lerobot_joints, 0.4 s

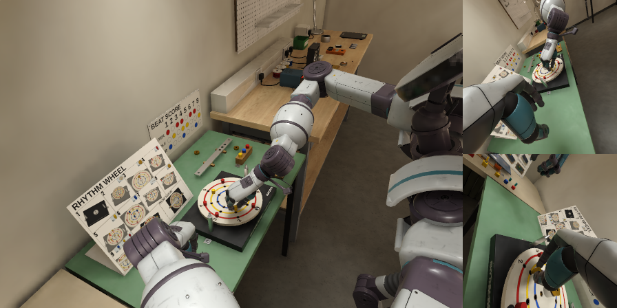R joints 114 34 -108 125 28 -61 56, 625 51 95, 33 -14 -94, 62 78 10, 1, tips 21 42 153, 24 72 155, 9 55 79. L joints 96 83 -68 112 111 -62 -43, 598 388 215, 1 0 -100, -42 91 0, 42, tips 22 -27 153, 34 -89 154, 9 -89 154. Torso joints 445. Base. Camera 246 748 923, 39 -70 -60, -89 -46 -4
{"right_j1.pos": 114.4, "right_j2.pos": 33.5, "right_j3.pos": -108.4, "right_j4.pos": 125.1, "right_j5.pos": 28.4, "right_j6.pos": -61.1, "right_j7.pos": 55.6, "right_grip.pos": 1, "right_thumb_x.pos": 21.2, "right_thumb_y.pos": 42.2, "right_thumb_z.pos": 152.6, "right_index_x.pos": 24.1, "right_index_y.pos": 72.1, "right_index_z.pos": 154.9, "right_middle_x.pos": 8.9, "right_middle_y.pos": 55.3, "right_middle_z.pos": 79.1, "left_j1.pos": 95.6, "left_j2.pos": 82.8, "left_j3.pos": -68.5, "left_j4.pos": 112.1, "left_j5.pos": 111.5, "left_j6.pos": -62.1, "left_j7.pos": -42.6, "left_grip.pos": 36, "left_thumb_x.pos": 21.6, "left_thumb_y.pos": -26.6, "left_thumb_z.pos": 152.8, "left_index_x.pos": 33.6, "left_index_y.pos": -89.1, "left_index_z.pos": 154.2, "left_middle_x.pos": 8.5, "left_middle_y.pos": -89.4, "left_middle_z.pos": 154.2, "t1.pos": 445.0, "forward.pos": 0.0, "left.pos": 0.0, "turn_left.pos": 0.0}

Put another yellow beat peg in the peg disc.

{"right_j1.pos": 114.0, "right_j2.pos": 33.5, "right_j3.pos": -108.5, "right_j4.pos": 124.9, "right_j5.pos": 27.9, "right_j6.pos": -61.1, "right_j7.pos": 55.7, "right_grip.pos": 0, "right_thumb_x.pos": 22.0, "right_thumb_y.pos": 49.7, "right_thumb_z.pos": 150.0, "right_index_x.pos": 25.1, "right_index_y.pos": 64.4, "right_index_z.pos": 152.6, "right_middle_x.pos": 8.9, "right_middle_y.pos": 55.3, "right_middle_z.pos": 78.9, "left_j1.pos": 95.6, "left_j2.pos": 82.8, "left_j3.pos": -68.5, "left_j4.pos": 112.1, "left_j5.pos": 111.5, "left_j6.pos": -62.1, "left_j7.pos": -42.6, "left_grip.pos": 36, "left_thumb_x.pos": 21.7, "left_thumb_y.pos": -26.5, "left_thumb_z.pos": 152.8, "left_index_x.pos": 33.5, "left_index_y.pos": -89.1, "left_index_z.pos": 154.3, "left_middle_x.pos": 8.5, "left_middle_y.pos": -90.0, "left_middle_z.pos": 154.3, "t1.pos": 445.0, "forward.pos": 0.0, "left.pos": -0.1, "turn_left.pos": 0.0}
